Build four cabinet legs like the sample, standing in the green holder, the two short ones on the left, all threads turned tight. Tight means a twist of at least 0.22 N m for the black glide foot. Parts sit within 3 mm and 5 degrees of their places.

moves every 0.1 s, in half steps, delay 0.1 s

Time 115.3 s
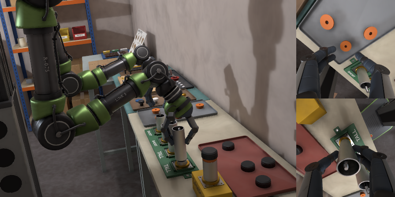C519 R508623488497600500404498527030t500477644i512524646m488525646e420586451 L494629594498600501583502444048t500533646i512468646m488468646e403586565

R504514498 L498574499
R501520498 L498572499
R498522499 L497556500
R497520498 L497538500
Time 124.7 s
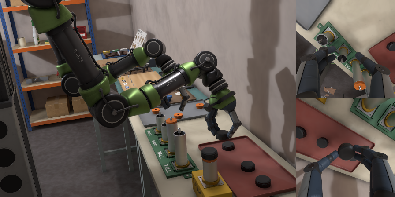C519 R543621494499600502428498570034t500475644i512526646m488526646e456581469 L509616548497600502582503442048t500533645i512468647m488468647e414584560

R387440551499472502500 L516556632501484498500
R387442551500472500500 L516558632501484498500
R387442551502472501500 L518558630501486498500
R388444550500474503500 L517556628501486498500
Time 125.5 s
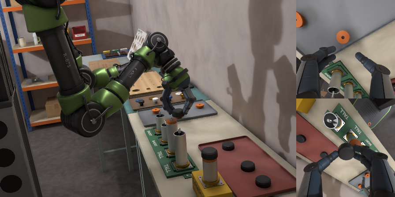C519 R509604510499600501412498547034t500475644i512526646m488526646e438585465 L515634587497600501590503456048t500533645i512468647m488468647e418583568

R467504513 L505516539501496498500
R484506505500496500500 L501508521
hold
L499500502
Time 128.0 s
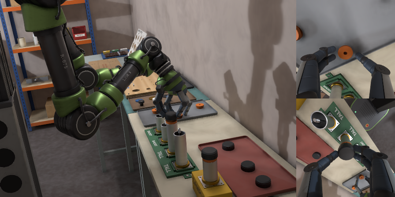C519 R504608512497600502409497542034t500475644i512526646m488526646e434586462 L516642594498600501591503458048t500533645i512468647m488468647e420582571

hold
hold
hold
hold
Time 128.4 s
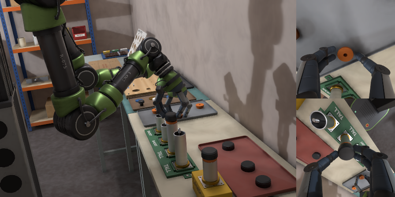C519 R504609512497600503410497542034t500475644i512526646m488526646e434586462 L516644594498600501591503458048t500533645i512468647m488468647e420582571

R498500499
hold
hold
hold
R498498499
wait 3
R498500499t500516495i500485496m500485496 Lt500495500i500505500m500505500
Rt500505499i500496499m500496499 Lt500491500i500508500m500508500
Rt500499500i500501500m500501500 Lt500493499i500505499m500506499
Rt500498500i500502500m500502500 Lt500497500i500503500m500503500
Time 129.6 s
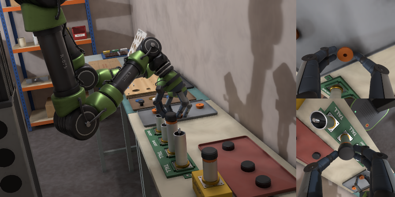C519 R504609512497600503409497542035t500475644i512526646m488526646e434586462 L516644594498600501591503458041t500529645i512472647m488472647e420582571

Rt500497500i500503500m500503500 Li500505500
Rt500496500i500504500m500504500 Lt500501500i500504500m500499500
Rt500494500i500505500m500505500 Lt500498500i500501500m500501500
Rt500495501 Lt500488497i500507498m500509498
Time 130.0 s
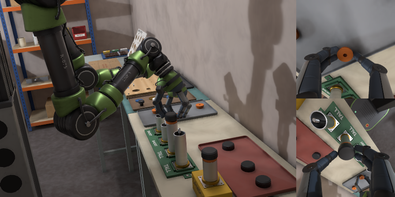C519 R504609512497600502409497542042t500471644i512530646m488530646e434586462 L516644594498600501591503458036t500527645i512475647m488474647e420582571

Ri500502500 Lt500478492i500514495m500516495
Rt500498501 Lt500475489i500519493m500520493
R498494499 L497496498t500477490
R498482499 L498484496t500477491i500520493m500521493
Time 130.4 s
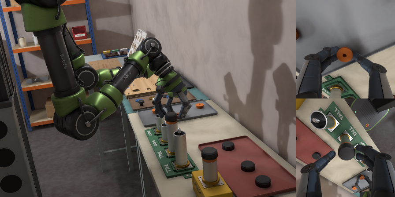C519 R504609512497600502409497542050t500466645i512533646m488533646e434586462 L516644594498600501591503458031t500523644i512476646m488475646e420582571

R502466497 L497466490
R519446485 L493442477500502500500
R542442472 L485424458500504500500
R568472454 L479420436500506500500
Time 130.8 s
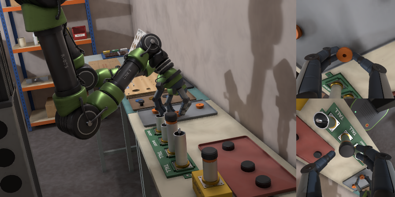C519 R505605511498600502409497542051t500465646i512533646m488533646e435586463 L516640593498600501591502458031t500523644i512476646m488475646e420582570

R589514440 L474426419500506500500
R598548432 L472436405499506502500
R604564429498498499500 L470446398499508502500
R604570429 L468454394499508502500
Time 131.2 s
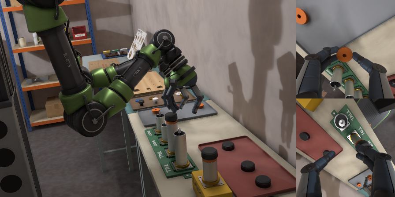C519 R518604503497600502409496542051t500465646i512533646m488533646e440585465 L513628582498600501589502455031t500523644i512476646m488475646e415584567

R602572430 L467462393500508500500
R602572430 L466466390500508500500
R602572430 L466470390498508499500
R602574430 L466470387497508500500
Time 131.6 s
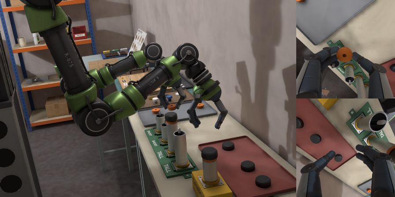C519 R534615493497600502409496542051t500465646i512533646m488533646e446584464 L508622565498600502587503451031t500523644i512476646m488475646e410585563

R601572432 L466472390499508502500
R599570435 L467474393499508502500
R589566440 L468480401499508502500
R568560454 L474494419
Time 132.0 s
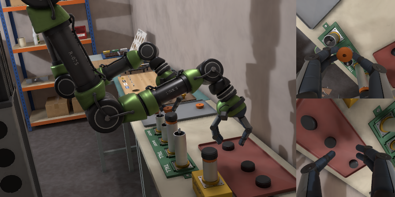C519 R551626482497600502409496542051t500465646i512533646m488533646e455582464 L503617547498600502585503447031t500523644i512476646m488475646e406586560

R545552469 L480504441498506499500
R522538484 L487510465
R508524493 L491510483
R501512498498500499500
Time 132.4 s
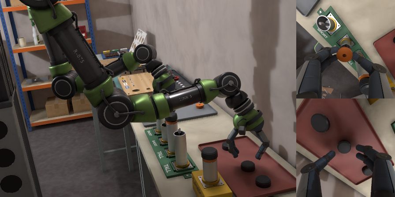C519 R560635476497600502409497542051t500465646i512533646m488533646e461580463 L500617536498600501583503444031t500523644i512476646m488475646e405586559

hold
R499500502498500499500 Lt500478492
hold
hold
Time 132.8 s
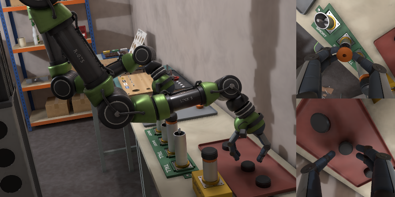C519 R561637475498600501409497542051t500465646i512533646m488533646e462580463 L500618535498600501583502444031t500523644i512476646m488475646e404586559

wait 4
L499500502
hold
hold
hold
R498504503 L499504502502500501500
R498510503 L499510504
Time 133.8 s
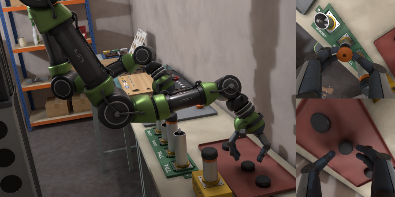C519 R561637475498600501409498542051t500465646i512533646m488533646e462580464 L500618536498600501583502444031t500523644i512476646m488475646e404586559

R498520503 L498522503504500501500
R499526502 L499534502
R499528502 L497540500
R497526500 L497538500
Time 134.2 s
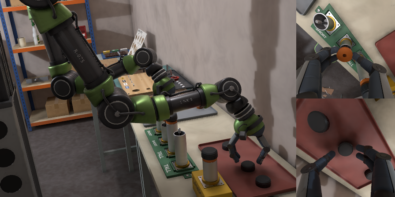C519 R561640476498600501409498542051t500465646i512533646m488533646e462580464 L500621536497600503583504444031t500523644i512476646m488475646e404586559

R497518500 L497530500
R497512500 L497520500
R497506500 L499512502
hold
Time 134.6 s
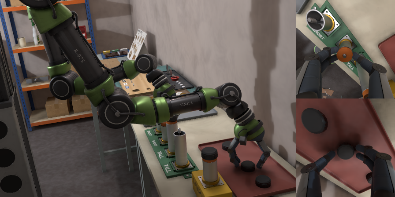C519 R561643476498600501409498542051t500465646i512533646m488533646e462580464 L500626536497600503583504444031t500523644i512476646m488475646e403586559

hold
hold
hold
Rt500508500i500492500m500492500 Lt500489497i500510497m500511497
Rt500503500i500498500m500498500 Lt500500501i500501500m500501500
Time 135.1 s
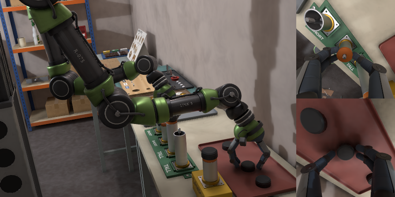C519 R561644476498600501409498542050t500466646i512533646m488533646e462580464 L500627536497600503583504444031t500523644i512476646m488475646e403586560

Rt500511498i500492499m500492499 Lt500501500i500499500m500499500
Rt500505500i500496500m500496500 Lt500502499i500497500m500497500
Rt500505500 Lt500503499i500496500m500496500
Rt500504499i500496500m500497500 Lt500505500i500494500m500494500
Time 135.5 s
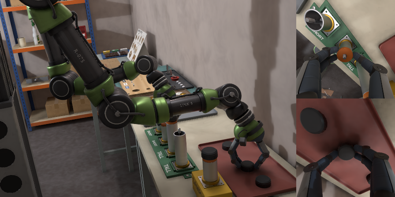C519 R561644476498600501409498542038t500472645i512528646m488528646e462580464 L500627536497600503583504444036t500526644i512474646m488473646e403586560

Rt500515495i500489497m500490497 Lt500506501m500496500
Rt500524491i500482495m500482495
Rt500524490i500480493m500481494
Rt500524491i500478493m500480494
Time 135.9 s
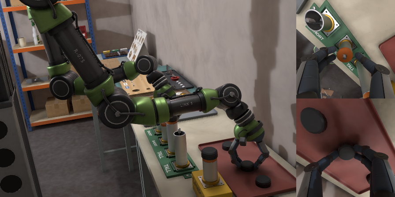C519 R561644476498600501409498542035t500475644i512528646m488527646e462580464 L500627536498600503583504444047t500532645i512469646m488468646e403586560

R495490504t500521493i500480494m500482495 L497490500
R489476507t500515496i500484496m500486497 L497476500
R476458522 L498454506
R454440543t500516495 L496430518
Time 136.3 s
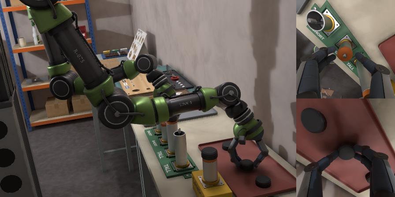C519 R560642477498600501409498542035t500475645i512527646m488526646e462580464 L500625536498600503583504444047t500532645i512468646m488468646e403586559

R435428564i500485496 L492430542
R420422577 L488452574
R415422583t500520493i500482495m500484495 L485486600497500500500
R412422586t500522492i500481494m500483495 L484512615
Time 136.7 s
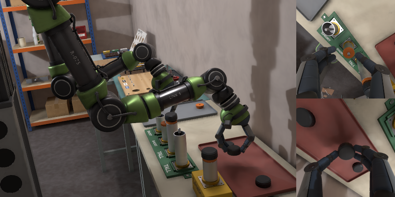C519 R551631486498600501409498542035t500475645i512527646m488526646e455582465 L499616543498600503583503444047t500533645i512468646m488468646e404586560

R412424586t500523491i500480493m500482494 L485526617
R411424585t500522492i500480494 L485532617
R411426585 L486534616
R411424585 L486534616
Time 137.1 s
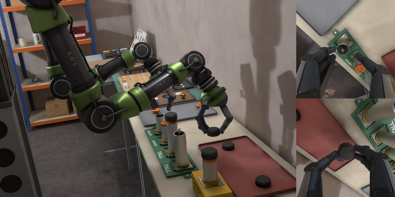C519 R537619499499600501409498542034t500475644i512527646m488526646e448584466 L497620562498600501583503444047t500533645i512468646m488468646e401586562

R410426587 L486534616
R408430588 L486534616
R407436590500502503500 L486534616
R405444593 L486532616
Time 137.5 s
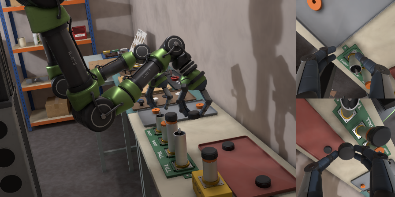C519 R523608513499600501409498542034t500475644i512527646m488526646e445584469 L495625580498600501583503444047t500533645i512468646m488468646e401586563

R402460593 L485532617
R401482595 L486532616
R410516587 L486532613500500500500
R425552571500500500500 L485532607
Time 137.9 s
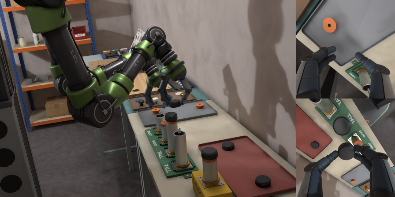C519 R508602528498600501409498542034t500475644i512527646m488526646e444583474 L493631599498600501583503444047t500533645i512468646m488468646e404586566

R448574548 L488528594
R469576527t500520493i500481494m500483495 L488522577
R484560511t500522492i500479493m500482494 L493514555501500498500
R493540502 L494508534
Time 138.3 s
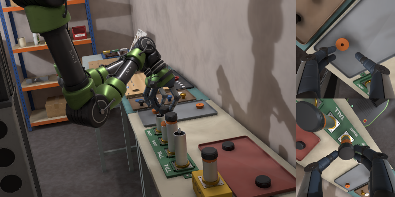C519 R500613536498600500409498542034t500475644i512527646m488526646e440584474 L491636614498600500583502444047t500533645i512468646m488468646e408585571

R496522499t500516495i500484495m500486496 L496504518
Rt500515496i500485496m500487497
hold
hold
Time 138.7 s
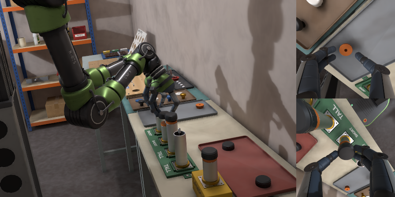C519 R499617536498600501410498543035t500475645i512527646m488526646e439584473 L491636617498600501583502444047t500533645i512468646m488468646e409584573

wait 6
R498498496 L499498494
hold
hold
R500500497
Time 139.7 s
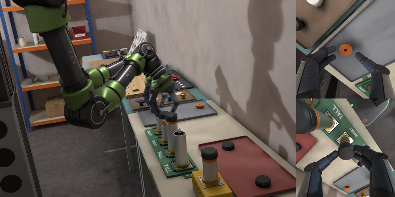C519 R499617536498600501409498542035t500474645i512527646m488526646e439584473 L491637617498600501583502444047t500533645i512468646m488468646e409584573

hold
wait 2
R501506496 L500506497
R501514496 L500514497502500501500
R502518494 L500522497
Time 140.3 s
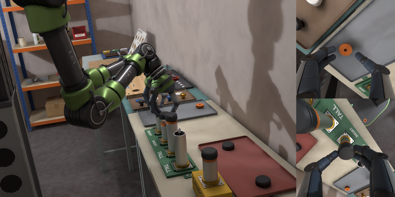C519 R499618536498600501409498542035t500474645i512527646m488526646e439584473 L491637617498600501583502444047t500533645i512468646m488468646e409584573

R501516496500498500500 L500526497
R500514497 L498528499
R498512499 L498526499
L498520499
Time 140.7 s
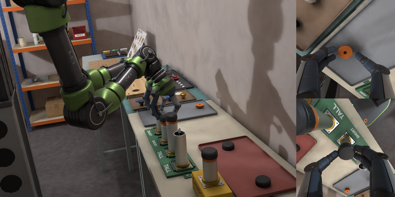C519 R500620535498600501409498542035t500474645i512527646m488526646e439584472 L491641617498600501583503444047t500533645i512468646m488468646e409584573

R498510499t500517495i500484496m500486496 L498514499
Rt500519494i500482495m500484495
Rt500522492i500480494m500482494
hold
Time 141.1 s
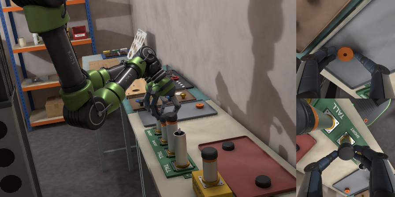C519 R500620535498600501409498542035t500474645i512527646m488526646e439584472 L491644617498600501583503444047t500533645i512468646m488468646e409584573

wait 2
R498502499t500523492i500480494
R498496499
R498490499
R498486499
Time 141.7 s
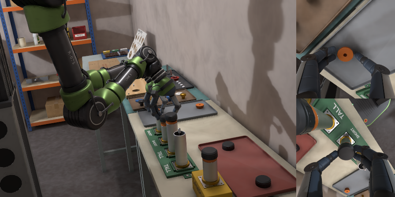C519 R500620536498600501409497542034t500475645i512527646m488526646e439584472 L491644617498600502583503444047t500533645i512468646m488468646e409584573

Rt500520493i500482494m500484495
Rt500515496i500485496m500488497
hold
hold
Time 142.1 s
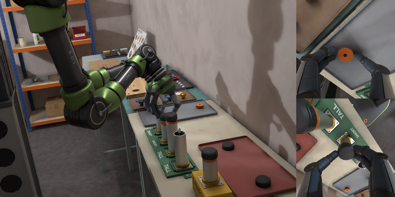C519 R500619536498600501409498542035t500474645i512527646m488526646e439584473 L491644617498600501583503444047t500533645i512468646m488468646e409584573

R500498497t500516495i500486496
hold
R500500497502502501500
R498504499503502502500
R498508499
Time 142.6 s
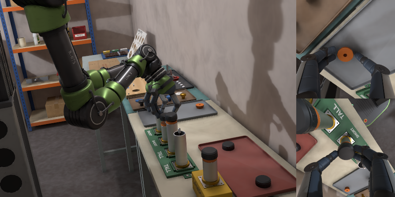C519 R500619536497600501409497542035t500474645i512527646m488526646e439584473 L491644617498600501583503444047t500533645i512468646m488468646e409584573

R498512499
R500514497
R500514497
hold
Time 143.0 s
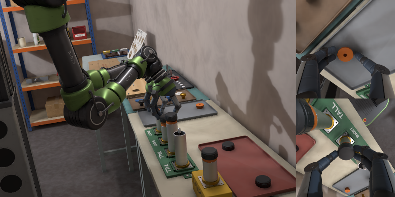C519 R500621536497600502409496542035t500474645i512527646m488526646e439584472 L491644617498600501583503444047t500533645i512468646m488468646e409584573

Rt500518494i500484495m500486496
R497502498t500516495i500486496m500488497
Rt500517495i500485496m500487497
Rt500520494i500483495m500485496
Rt500522492i500481494m500483495
Rt500518494i500485496m500486496 Lt500496500i500504500m500504500
Rt500506499i500495499m500495499 Lt500489500i500511500m500511500
Rt500499500i500501500m500501500 Lt500494499i500505499m500505499
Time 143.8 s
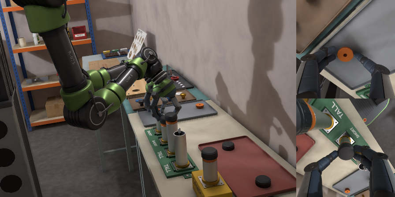C519 R500622536497600502410496542035t500474645i512527646m488526646e439584472 L491644617498600501583503444046t500532645i512469646m488469646e409584573

Rt500498500i500502500m500502500 Lt500498500i500502500m500502500
Rt500497500i500503500m500503500 Lt500496499i500502499m500503499
Rt500496500i500504500m500504500 L500498497t500486496i500510498m500511498
Rt500494500i500505500m500506500 Lt500477492i500518495m500518495
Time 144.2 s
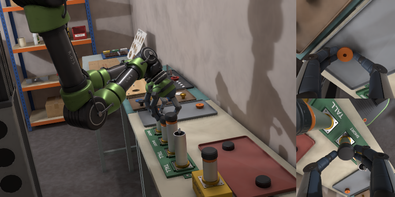C519 R500622536497600502410496542040t500471645i512529646m488528646e439584472 L491644617498600501583503444036t500526645i512474646m488474646e409584573

Rm500504500 Lt500476490i500520494m500521493
Rt500497500
Lm500521493
R500496497 L498498496
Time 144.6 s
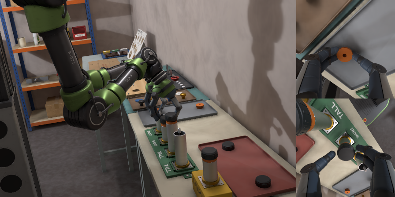C519 R500622536497600502410496542050t500466645i512533646m488532646e439584472 L491644617498600501583503444031t500523644i512476646m488475646e409584573

R500482497 L498492486
R502464497 L501484470
R519442489 L501470443
R540434481 L504458420
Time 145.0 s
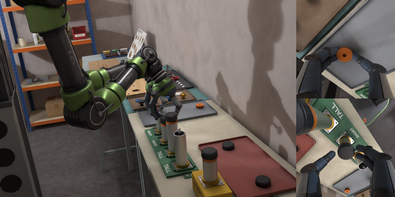C519 R500620536497600502409496542050t500466645i512533646m488533646e439584472 L491643615498600502583503444031t500523644i512476646m488475646e408585572

R569460467 L505448402
R592498457 L507444394
R606534448 L506442391
R612552448 L506442391
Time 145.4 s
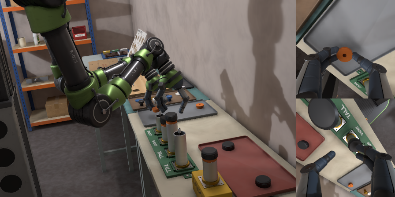C519 R509613532497600502410496542050t500466645i512533646m488533646e443583474 L492636602498600502583503444031t500523644i512476646m488475646e404586567

R613560446 L506444391
R612562448500500497500 L505444390
R610562446 L504444391
R610562446 L504444391
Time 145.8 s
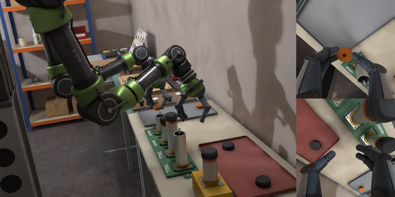C519 R527622524496600502410496542050t500466645i512533646m488533646e449582475 L493627585498600502583503444031t500523644i512476646m488475646e400586563

R608560450 L505446395
R601556452 L506452401
R584546461500498497500 L504468417
R565536469 L502484436
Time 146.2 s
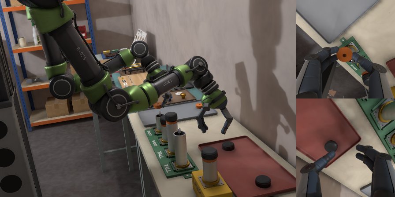C519 R544631516496600502410496542050t500466645i512533646m488533646e458579476 L494619568498600502583503444031t500523644i512476646m488475646e399586562

R543522480 L501498460
R524514488 L499504479
L497506490498500499500
R502502497
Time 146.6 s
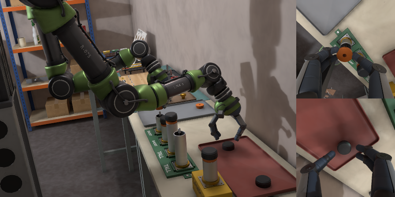C519 R553636512497600502409497542050t500466645i512533646m488533646e464577476 L495617560498600502583503444031t500523644i512476646m488475646e399586561

hold
hold
hold
Lt500479492i500520493
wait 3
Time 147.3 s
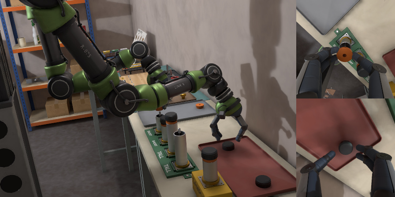C519 R554637512498600501409497542050t500466645i512533646m488533646e464577476 L495618559498600501583502444031t500523644i512476646m488475646e399586561

hold
R497498500 L499498502
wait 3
R497506500498502499500 L500504500502500501500
R496512502 L500512500
R498522503 L500526500
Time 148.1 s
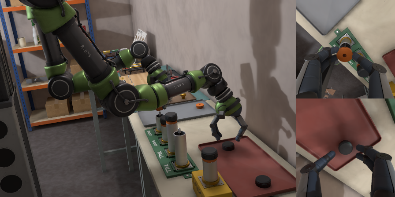C519 R554637512498600501409497542050t500466645i512533646m488533646e464577476 L495618560498600501583502444031t500523644i512476646m488475646e399586561

R499526502 L500536500
R498528499 L498540499
R498526499 L497538500
R498520499 L497530500
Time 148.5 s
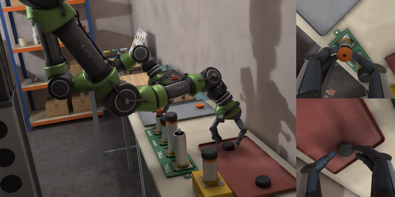C519 R553641512498600501410498543050t500466645i512533646m488533646e464577477 L495623560497600502583503444031t500523644i512476646m488475646e398586561

R498514499 L497522500
hold
hold
hold
